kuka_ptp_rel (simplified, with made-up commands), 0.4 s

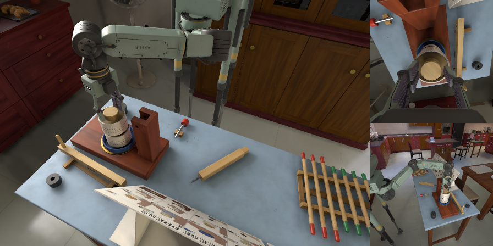R joints -37 113 82 86 67 99 51, 755 -84 1003, 0 0 -100, 98 -21 0, 58. Torso joints 618. Base. Camera 1126 335 1518, -62 -25 -75, -41 91 3

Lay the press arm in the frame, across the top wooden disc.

PTP_REL {A1 0.09, A2 0.24, A3 -0.17, A4 -0.33, A5 -0.19, A6 0.29, A7 0.12}
GRIP(62.4)
